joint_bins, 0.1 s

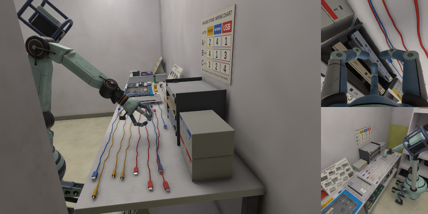R joints 9 -2 121 -62 0 -58, 553 -87 96, 73 -14 -67, -20 89 -40, 26, tips 0 -21 132, 19 11 133, -18 11 133. Torso joints 48. Base. Camera 536 -974 448, 8 95 -31, 99 -10 -6

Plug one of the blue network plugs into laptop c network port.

117 128 125 157 138 120 48 128 128 128 128 128 128 128 128 128 128 128 128 128
